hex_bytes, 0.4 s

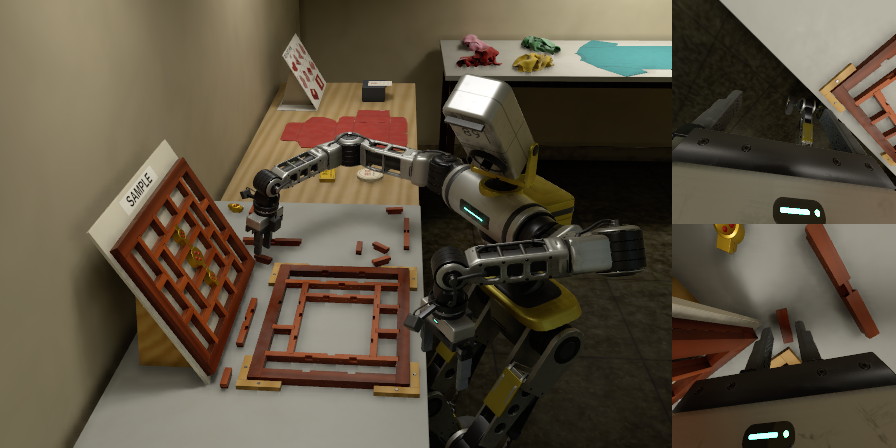R -226 979 1675, -15 99 9, 51 0 86, 32. L 184 849 1012, 0 100 0, -42 0 91, 110. Base. Camera 1028, -1 48 88, 100 2 0

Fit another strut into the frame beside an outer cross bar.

7C67F7978800800800B55800800800800800800000800800800
